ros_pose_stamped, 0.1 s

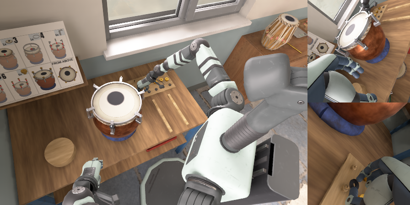R 504 -345 39, 0 1 -100, 74 67 1, 7, tips 14 25 91, 15 51 91, 5 37 54, -9 36 48. L 397 241 322, -3 -1 -100, -51 86 0, 43, tips 13 -12 105, 20 -67 105, 5 -67 105, -8 -34 55. Base. Camera 246 316 1012, 13 -54 -83, -90 -42 13
right_pose: {position: {x: 0.5040, y: -0.3447, z: 0.0394}, orientation: {x: -0.404, y: -0.915, z: -0.003, w: 0.000}}
right_gripper: {position: 0.0071}
right_thumb: {thumb_x: 0.0143, thumb_y: 0.0246, thumb_z: 0.0907}
right_index: {index_x: 0.0149, index_y: 0.0511, index_z: 0.0915}
right_middle: {middle_x: 0.0052, middle_y: 0.0374, middle_z: 0.0543}
right_ring: {ring_x: -0.0090, ring_y: 0.0357, ring_z: 0.0481}
left_pose: {position: {x: 0.3973, y: 0.2409, z: 0.3223}, orientation: {x: 0.262, y: -0.965, z: 0.002, w: 0.015}}
left_gripper: {position: 0.0432}
left_thumb: {thumb_x: 0.0129, thumb_y: -0.0116, thumb_z: 0.1047}
left_index: {index_x: 0.0198, index_y: -0.0674, index_z: 0.1051}
left_middle: {middle_x: 0.0050, middle_y: -0.0674, middle_z: 0.1051}
left_ring: {ring_x: -0.0083, ring_y: -0.0335, ring_z: 0.0551}
base: {forward: 0.0000, left: 0.0000, turn_left: 0.000}

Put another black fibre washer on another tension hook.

right_pose: {position: {x: 0.5040, y: -0.3450, z: 0.0726}, orientation: {x: -0.400, y: -0.916, z: -0.003, w: 0.001}}
right_gripper: {position: 0.0000}
right_thumb: {thumb_x: 0.0145, thumb_y: 0.0284, thumb_z: 0.0892}
right_index: {index_x: 0.0151, index_y: 0.0476, index_z: 0.0900}
right_middle: {middle_x: 0.0053, middle_y: 0.0374, middle_z: 0.0542}
right_ring: {ring_x: -0.0091, ring_y: 0.0357, ring_z: 0.0480}
left_pose: {position: {x: 0.3972, y: 0.2410, z: 0.3224}, orientation: {x: 0.262, y: -0.965, z: 0.003, w: 0.015}}
left_gripper: {position: 0.0431}
left_thumb: {thumb_x: 0.0128, thumb_y: -0.0118, thumb_z: 0.1046}
left_index: {index_x: 0.0198, index_y: -0.0676, index_z: 0.1051}
left_middle: {middle_x: 0.0049, middle_y: -0.0680, middle_z: 0.1052}
left_ring: {ring_x: -0.0083, ring_y: -0.0335, ring_z: 0.0552}
